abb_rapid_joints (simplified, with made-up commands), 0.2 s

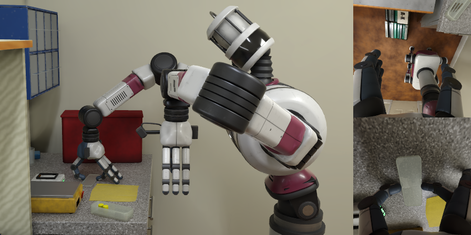R joints 136 25 32 77 -50 -56 -147, 692 -276 1, 0 0 -100, -99 12 0, 38, tips 0 -31 130, 23 101 130, 0 25 130, -23 99 132. L joints 147 51 77 136 117 85 -9, 410 180 172, 0 0 -100, 0 -100 0, 126, tips 0 76 145, 23 -74 147, 0 -74 147, -23 -74 147. Torso joints 104. Camera 449 1183 516, -4 -98 -19, -100 3 3
T_ROB_R: MoveAbsJ [136.1,25.4,31.7,76.6,-49.9,-55.9,-147.3], v10, fine, tool0;
T_ROB_R: g_MoveTo 38.2;
T_ROB_R: Set_thumb [0.0,-30.6,129.8];
T_ROB_R: Set_index [23.0,101.3,130.4];
T_ROB_R: Set_middle [0.0,25.3,130.4];
T_ROB_R: Set_ring [-23.0,98.9,132.5];
T_ROB_L: MoveAbsJ [146.8,51.1,77.0,136.1,117.0,85.2,-8.7], v10, fine, tool0;
T_ROB_L: g_MoveTo 126.1;
T_ROB_L: Set_thumb [0.0,75.7,144.9];
T_ROB_L: Set_index [23.0,-74.1,146.5];
T_ROB_L: Set_middle [0.0,-74.1,146.5];
T_ROB_L: Set_ring [-23.0,-74.1,146.5];
Set_torso [104.4];

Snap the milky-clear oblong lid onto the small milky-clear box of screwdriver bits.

T_ROB_R: MoveAbsJ [135.8,25.4,31.7,76.3,-49.9,-55.8,-147.5], v20, fine, tool0;
T_ROB_R: g_MoveTo 22.6;
T_ROB_R: Set_thumb [0.0,-28.6,128.3];
T_ROB_R: Set_index [23.0,95.1,135.5];
T_ROB_R: Set_middle [0.0,17.9,128.5];
T_ROB_R: Set_ring [-23.0,94.0,136.4];
T_ROB_L: MoveAbsJ [146.7,51.0,77.0,135.9,117.0,85.3,-8.7], v10, fine, tool0;
